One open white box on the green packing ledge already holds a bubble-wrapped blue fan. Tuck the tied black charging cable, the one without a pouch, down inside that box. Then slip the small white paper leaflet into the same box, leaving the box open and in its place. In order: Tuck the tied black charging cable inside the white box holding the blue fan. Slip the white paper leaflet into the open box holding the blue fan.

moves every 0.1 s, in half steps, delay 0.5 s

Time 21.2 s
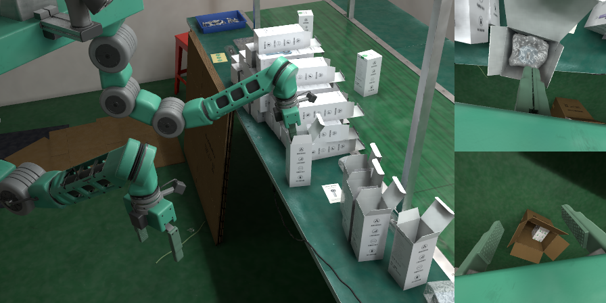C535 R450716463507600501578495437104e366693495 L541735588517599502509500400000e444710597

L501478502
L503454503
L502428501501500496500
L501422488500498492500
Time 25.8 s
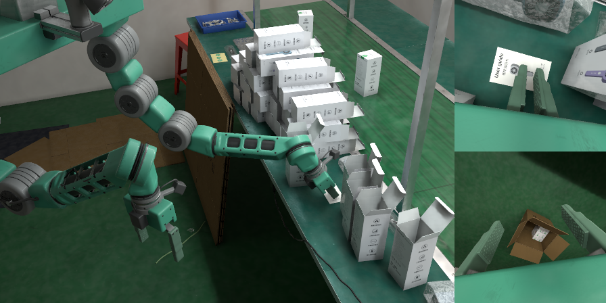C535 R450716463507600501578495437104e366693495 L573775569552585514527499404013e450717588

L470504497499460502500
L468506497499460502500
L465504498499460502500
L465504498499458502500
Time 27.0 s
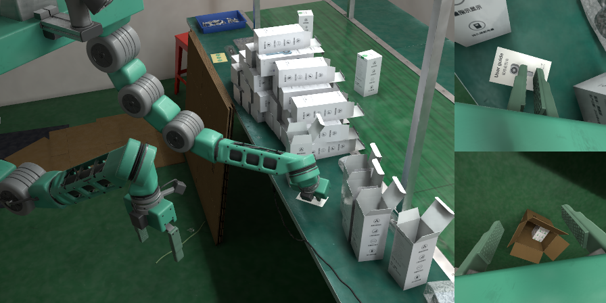C535 R450716463507600501578495437104e366693495 L557775567525585547589499453013e456711579

L463504498500458500500
L463504498499460502500
L463504498499458502500
L468504497499464502500
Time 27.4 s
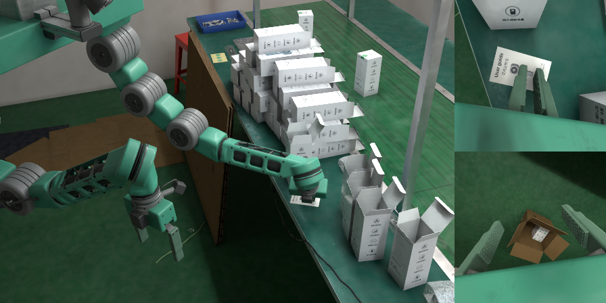C535 R450716463507600501578495437104e366693495 L551775567512585552598499479013e459708576

L471504498499470502500
L480504498499480502500
hold
hold
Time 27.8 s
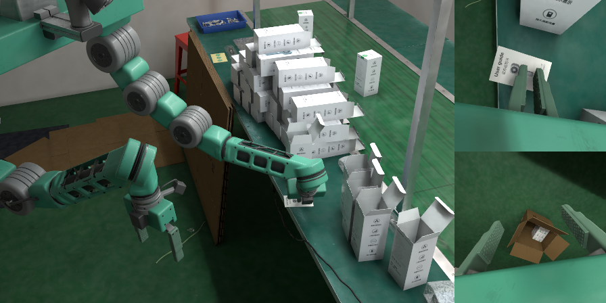C535 R450716463507600501578495437104e366693495 L545775566498585553600499506013e462705574

hold
L496492499498502493500
L492482498497506482503
L487482496496510472500
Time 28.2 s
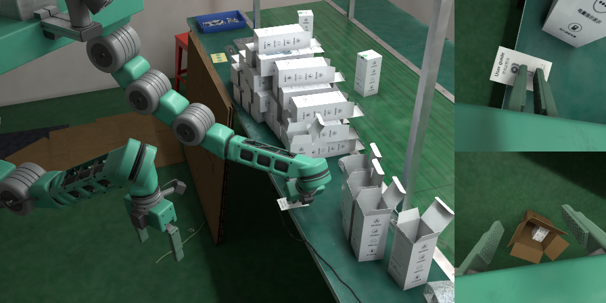C535 R450716463507600501578495437104e366693495 L540775566488585551597499525013e465703574

L481488494495512465505
L481494494494512463500
L479496494495512461503
L479500494494510463500
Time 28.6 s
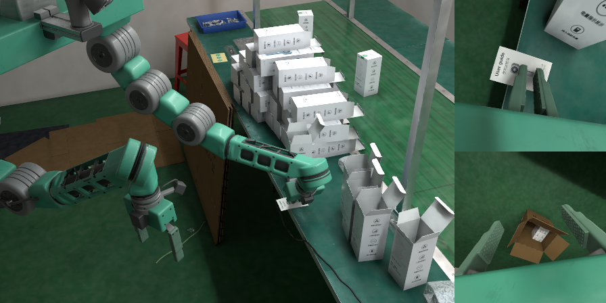C535 R450716463507600501578495437104e366693495 L539775565487585551596498528013e464704574

L478498491494510463503
L479498492494512463500
L477498493497512462500
L477498493497512462500
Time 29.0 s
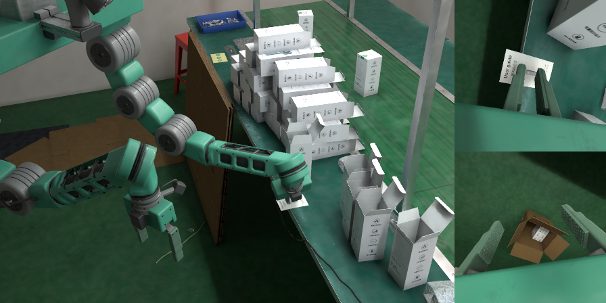C535 R450716463507600501578495437104e366693495 L536772564510587548595478521018e447716580

L475496493494510463505
L478494491494510463500
L477494493495512461503
L481498493495512461500
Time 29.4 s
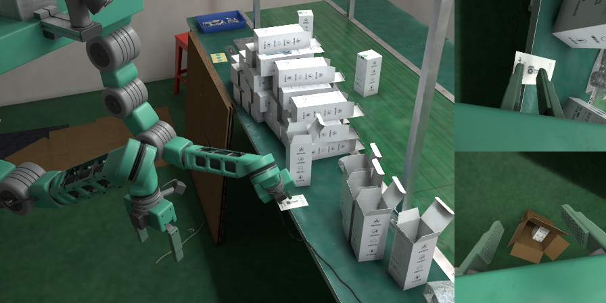C535 R450716463507600501578495437104e366693495 L532771563535584543588455516023e431725587

L485502494494512463500
L495508494494510463500
L503514497495510461500
L515520498495510465500
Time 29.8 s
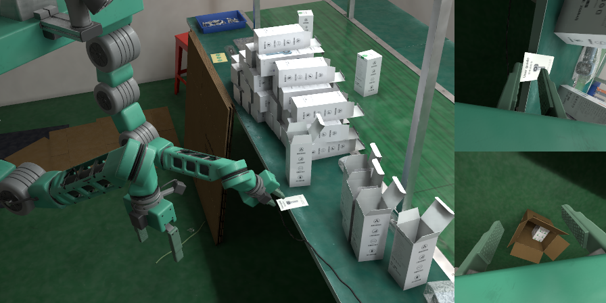C535 R450716463507600501578495437104e366693495 L527770562558573536575435512028e416729596

L523520500496510472500
L534516506497506482500
L537512509
L529506506
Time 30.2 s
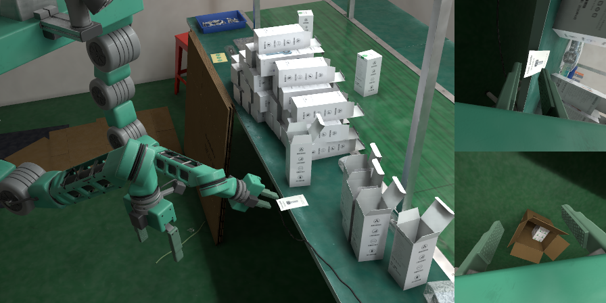C535 R450716463507600501578495437104e366693495 L524770560577557529557418510030e405730605

hold
hold
L498500501
hold
